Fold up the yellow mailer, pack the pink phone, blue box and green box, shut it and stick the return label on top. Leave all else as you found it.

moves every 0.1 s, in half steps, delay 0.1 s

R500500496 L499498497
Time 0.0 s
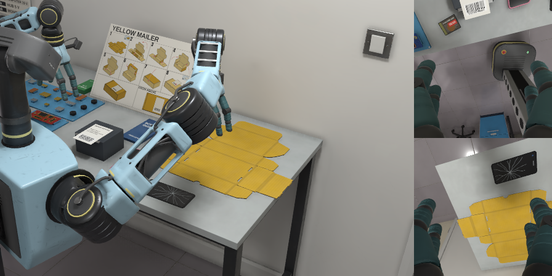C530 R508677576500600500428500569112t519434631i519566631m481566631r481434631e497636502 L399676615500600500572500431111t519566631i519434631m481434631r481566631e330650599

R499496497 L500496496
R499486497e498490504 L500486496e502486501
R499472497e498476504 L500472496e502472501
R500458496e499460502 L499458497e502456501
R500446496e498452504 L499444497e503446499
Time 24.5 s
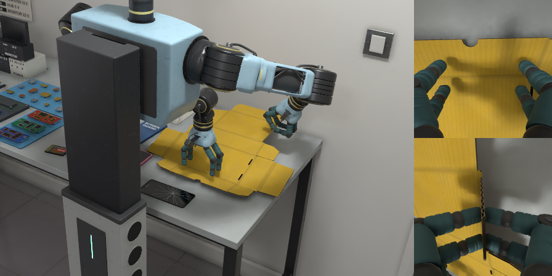C530 R568733663461588529576548456000t519494608i519506608m481507608r481495607e573653582 L509737620500600501415500553084t519550632i519450632m481450632r481551632e438690645

R503566508495502497500 L539540546513500493500t500504499i500494499m500494499r500505499
R499542502 L519548524
R498518499 L503544506
R496504498503500495500 L498536499502500496500
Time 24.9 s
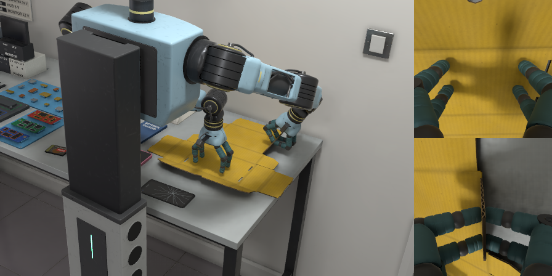C530 R569744665461588525576547454000t519494608i519506608m481507608r481495607e567658587 L515744628502600506415499553087t519552631i519449631m481449631r481552632e440689645

Ri500482483m500481482
L496518500
hold
hold
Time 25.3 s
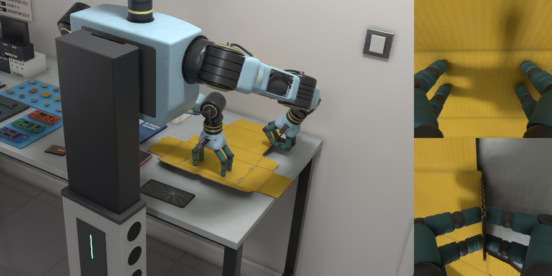C530 R569744664463589526577545455000t519494608i519506608m481507608r481495607e568658587 L515745627504600506415500553088t519553631i519448631m481447631r481553631e440689645

Li500497500
R496492500508500497500
R490478497518498496500 Lt500500501
R485458490530496491500
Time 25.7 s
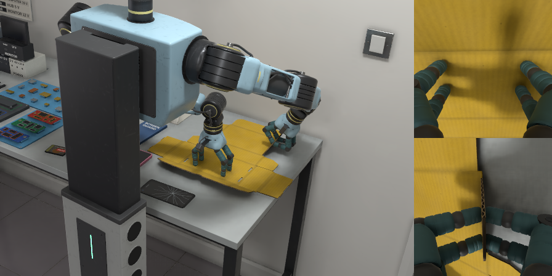C530 R569743665463588529577546456000t519494608i519506608m481507608r481495607e570657584 L515745627503600505415500553088t519553631i519448631m481447631r481553631e440689645

R481438481543496482500 Li500497501
R476424469551496480500 Li500496501
R469418459556496480500
R463420449551496484500 Li500495500
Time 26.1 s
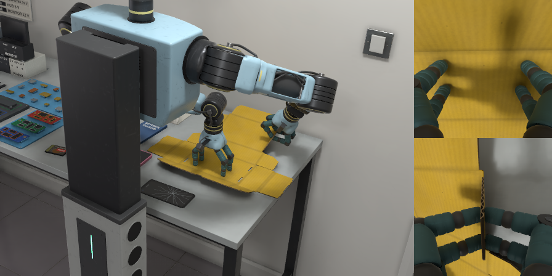C530 R567732661473581551583547470000t519494608i519506607m481507608r481495608e580650566 L515745627503600505415500553088t519554631i519449631m481447631r481553631e440689645

R458428442545494487500 Li500494500
R455438436539494491500i500483485r500518478
R451448429535492494500
R448458423534490495500 Li500494500
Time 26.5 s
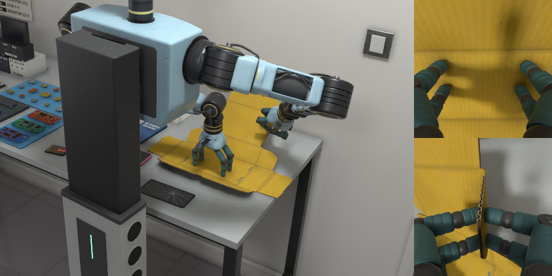C530 R561721652477568570588545485000t519494608i519506607m481507609r481495608e582645548 L515745627503600505415500553088t519553631i519449631m481447631r481553631e440689645

R443468418532490499500 Lt499499500i500493499
R442480422530490500500i500483486m500480479r500517476
R445494433523492499500e476514424 Le499500497
R451502443518494496500e469528430 Li500493499e501500498
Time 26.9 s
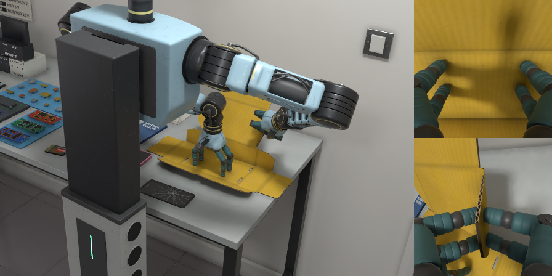C530 R554716640475554581590543499000t519493608i519506607m481509610r481496609e580644533 L515745627503600505415500553088t518553631i519448631m481447631r481553631e440689645

R454508449516496495500e465534434
R459512454517498493500m500479477r500517475e461538437 Li500492500
R460516456518500491500
R463518458519500490500 Lt499499501i500491499
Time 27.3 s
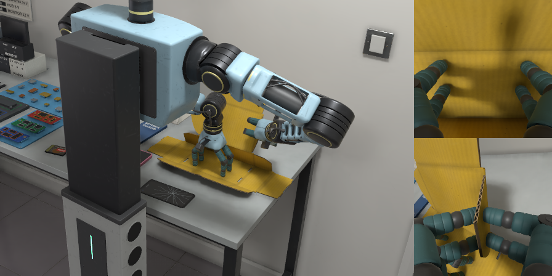C530 R549717632477545586593537506000t519493608i519506607m481509610r481496609e574650522 L515745627504600505415501553088t519553631i519449631m481447631r481553631e440689646

R462522455522500489500i500483488 Li500491499
R462530451526500484500
R461536450529500484500 Li500492499
R464536456525500486500
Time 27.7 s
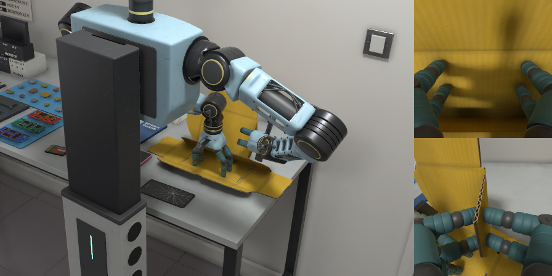C530 R545719625481532593596526511000t519493608i519506607m481509610r481496609e569653517 L515745627503600505415500553091t518554631i519446631m481447631r481553631e440689645

R470532466515500492500
R478528477t500514487i500482482r500516479 Li500494499
Lt500498501
hold
